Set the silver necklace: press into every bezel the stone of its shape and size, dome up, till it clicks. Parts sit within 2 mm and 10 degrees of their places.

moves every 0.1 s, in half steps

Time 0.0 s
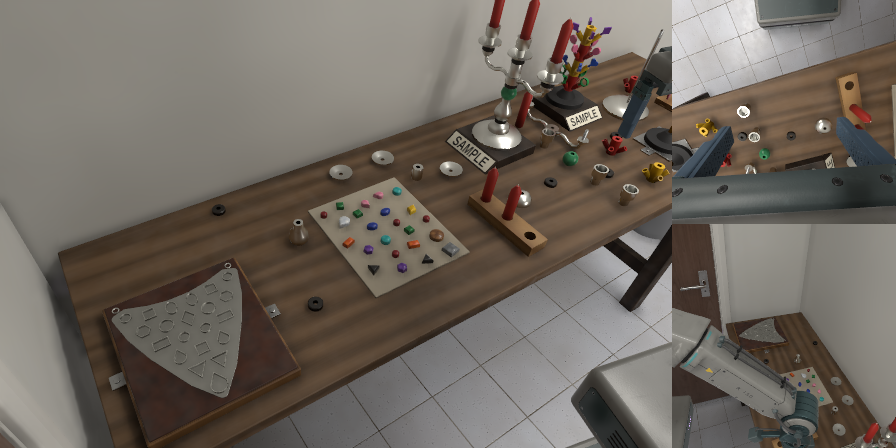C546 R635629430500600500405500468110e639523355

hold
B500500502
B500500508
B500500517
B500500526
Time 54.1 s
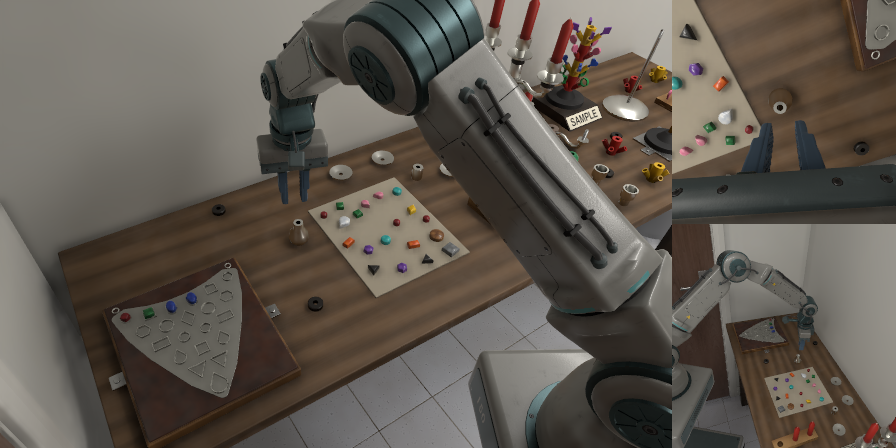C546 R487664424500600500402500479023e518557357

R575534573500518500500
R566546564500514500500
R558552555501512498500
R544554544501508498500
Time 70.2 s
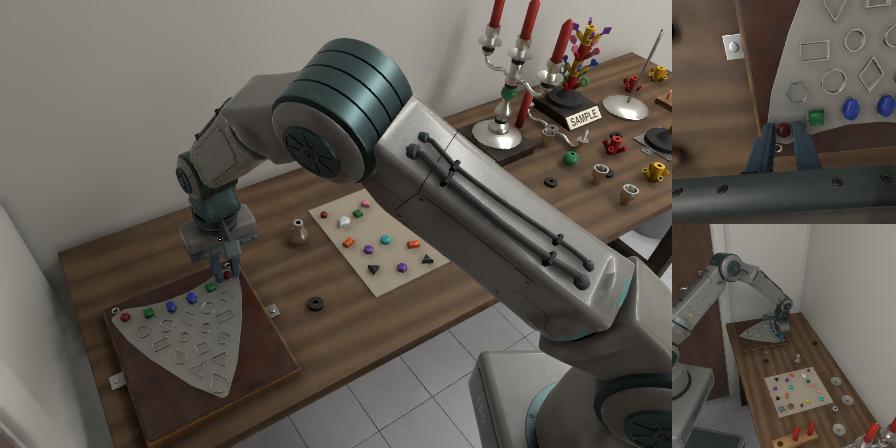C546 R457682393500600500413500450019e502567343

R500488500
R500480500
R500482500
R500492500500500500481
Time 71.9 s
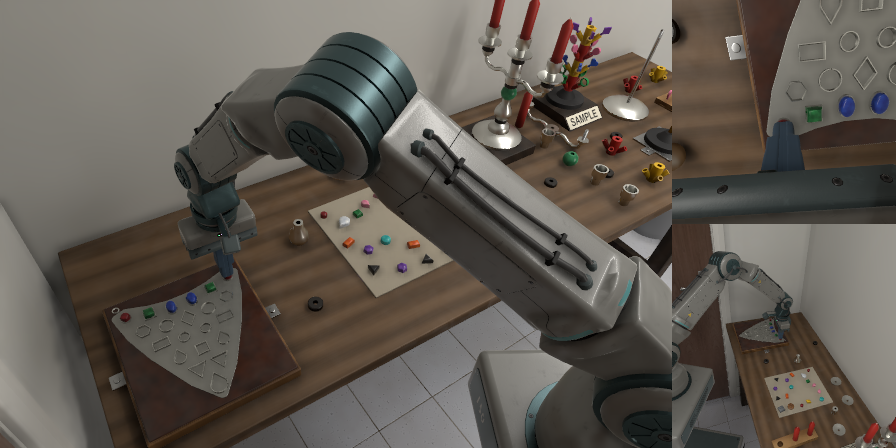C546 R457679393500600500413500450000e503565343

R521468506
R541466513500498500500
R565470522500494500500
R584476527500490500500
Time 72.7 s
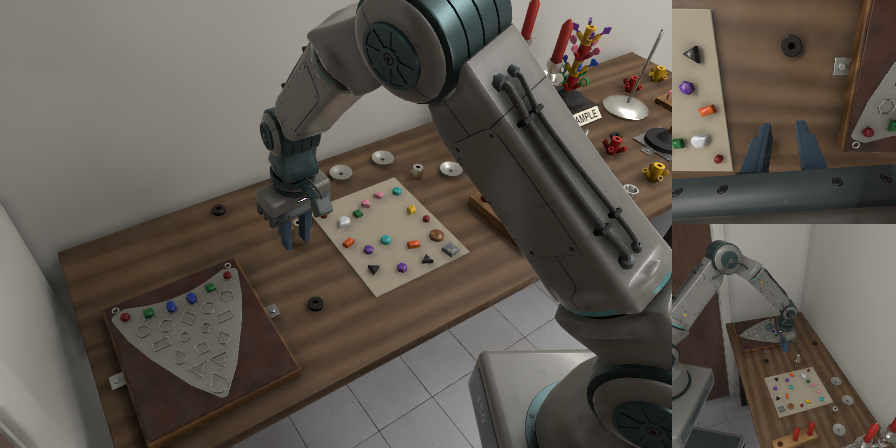C546 R489671403500600500420500440025e519550349

R600512535500488500500
R599520534500486500500
R593524531500488500500
R584528530500490500500
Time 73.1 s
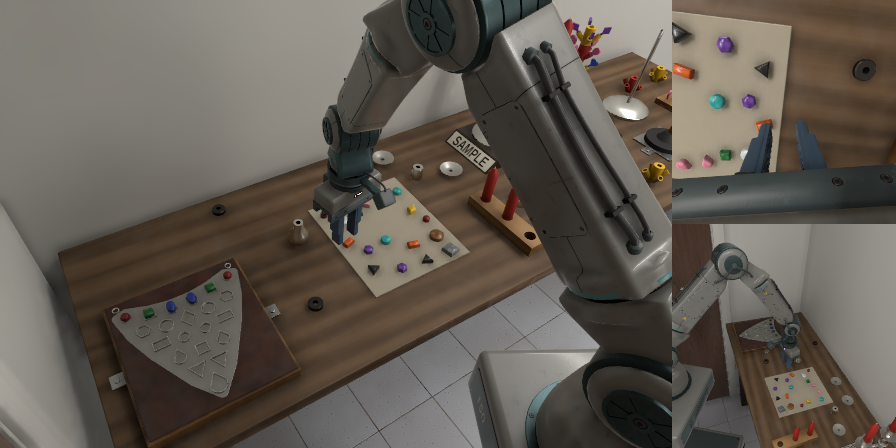C546 R510675410499600500426500433025e529548357

R566532523
R549532516501496498500
R526530509
R512524502500500500500
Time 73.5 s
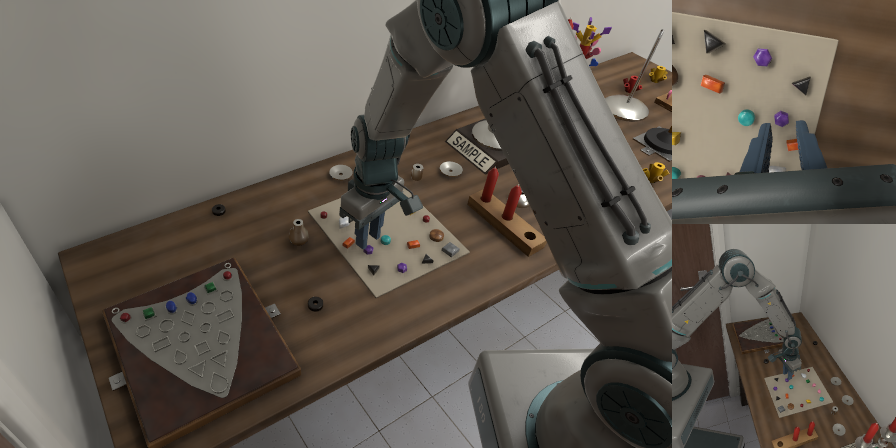C546 R519682413500600500428500431025e533550364

R503514500
hold
R500500500
hold
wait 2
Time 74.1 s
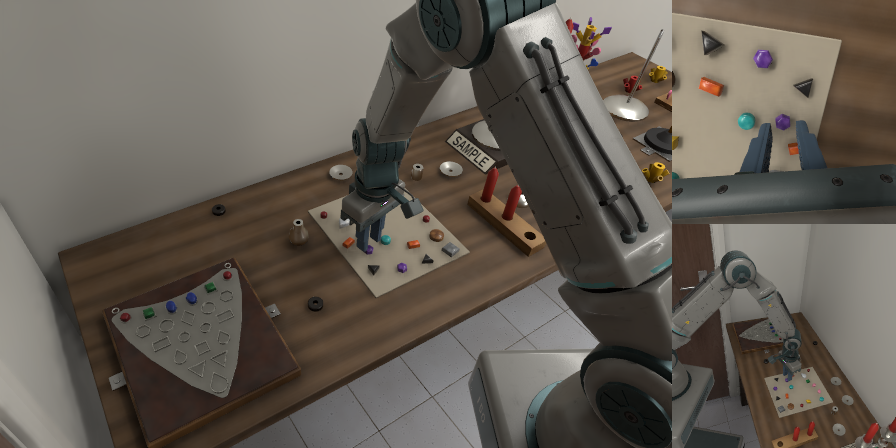C546 R519683413500600500428500431025e533551365

R500506500
R500514500
R500518500
R500516500500498500500
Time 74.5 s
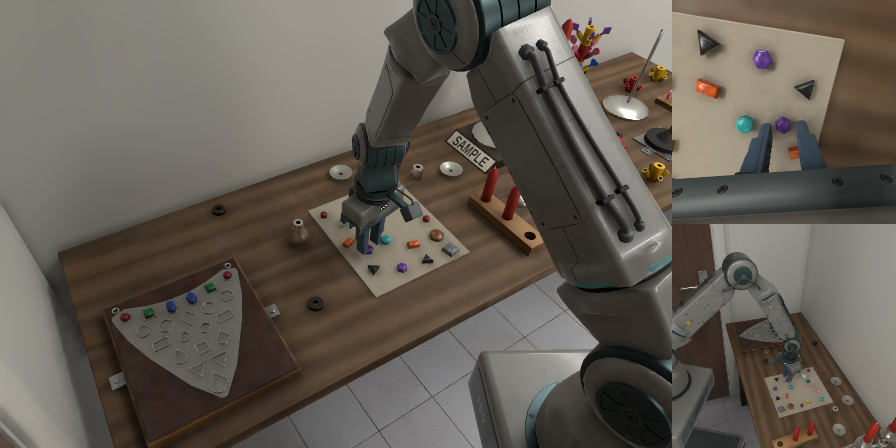C546 R519685413500600500428500431025e533553367

R500512500
R500508500
R500504500
hold
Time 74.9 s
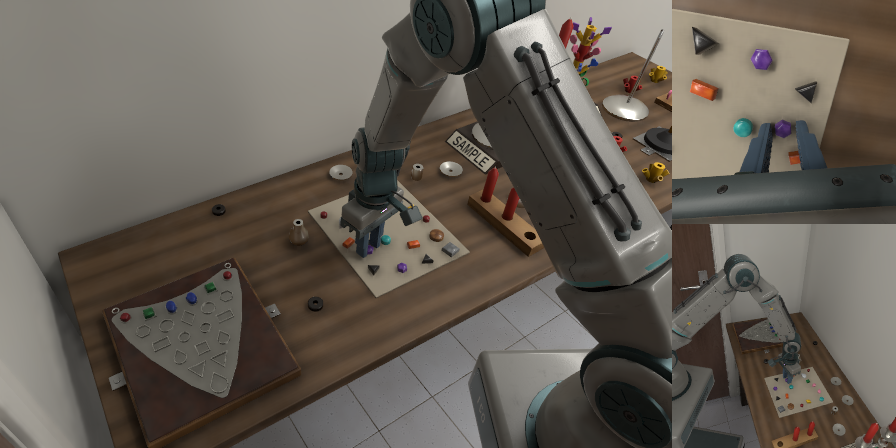C546 R519687413500600500428500430025e532554368

R500500500500500500475
hold
hold
hold
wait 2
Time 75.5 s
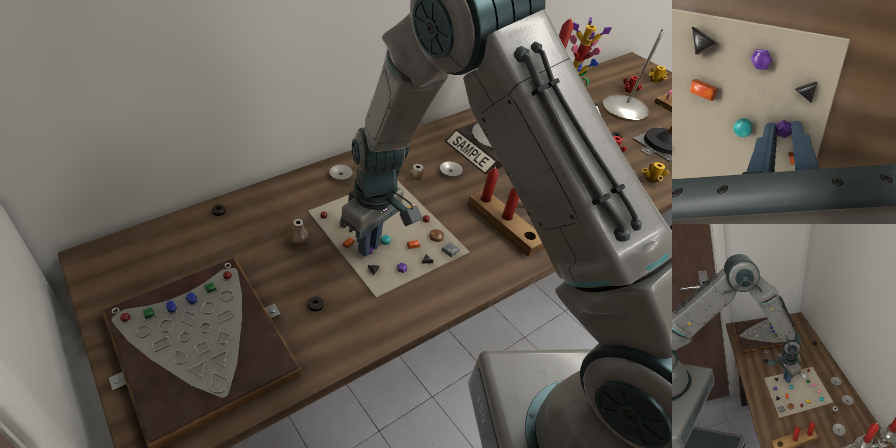C546 R519687413500600500428500430016e532554368

R500486500
R498472499
R485462490500502500500
R465458479500504500500
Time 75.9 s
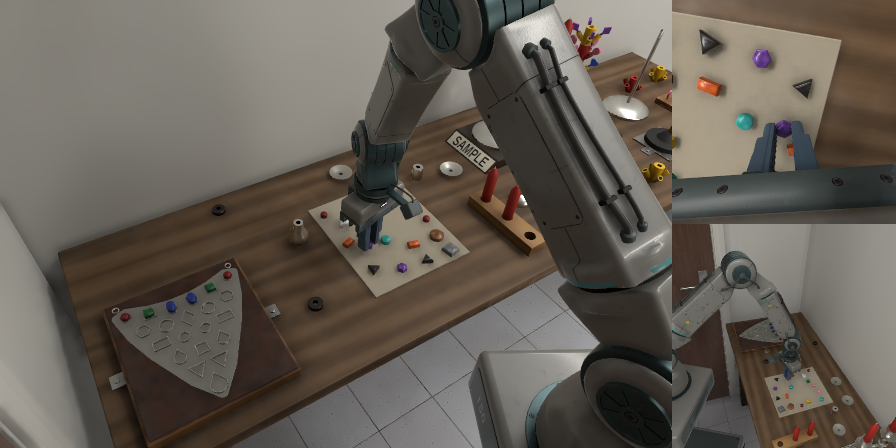C546 R518682413499600500428500431016e533551365

R441458468498510499500
R422462457498516499500
R410466453500522500500
R407470450500524500500
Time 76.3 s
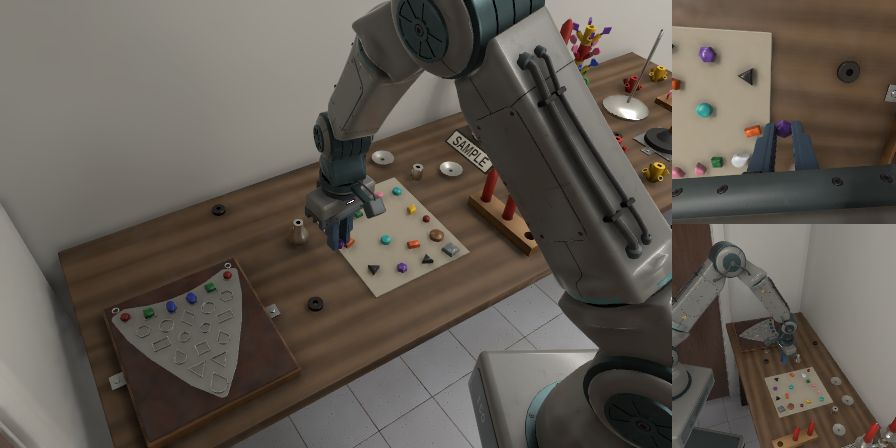C546 R502674404500600500421500439016e525547353

R407474450500526500500
R405478449500528500500
R404482448500528500500
R404484448500526500500
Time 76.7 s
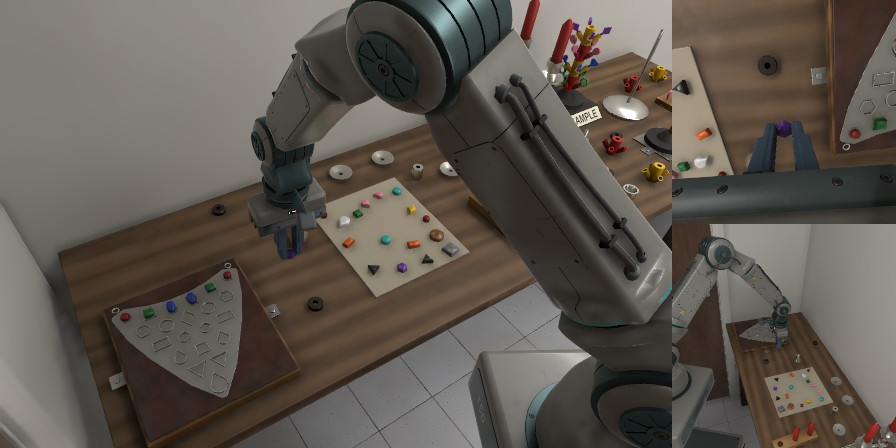C546 R482669394500600500410500457016e516548341

R402490449500526500500
R402496449500528500500
R402504449499528502500
R403508448499526502500
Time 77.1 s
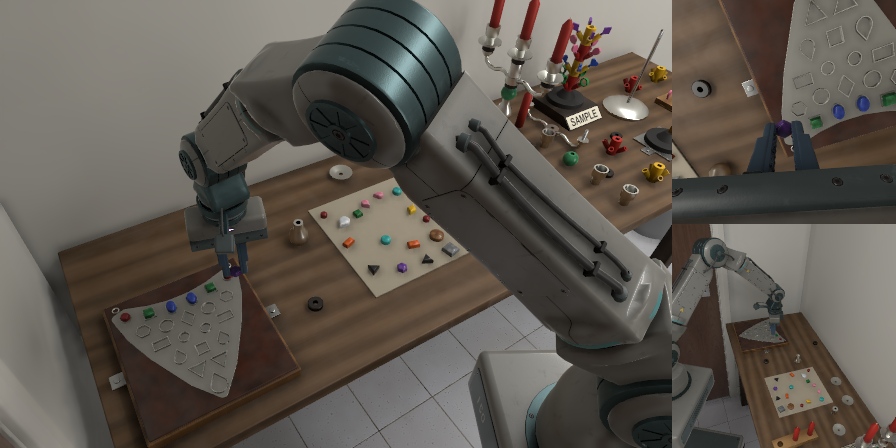C546 R460668382500600500403500476016e506554331

R404512448500526500500
R404516450500526500500
R408520451500524500500
R416522455499520502500
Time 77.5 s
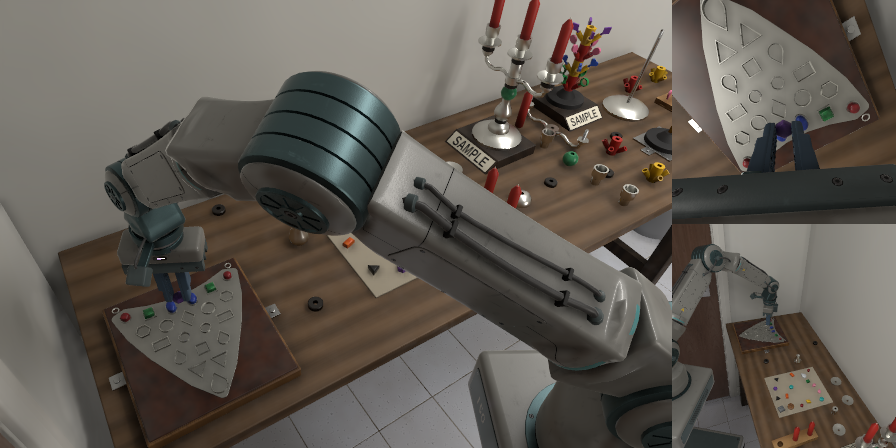C546 R439671371501600500400501494016e497565324

R429524463499512502500
R447528473500506500500
R470528486
R487522494
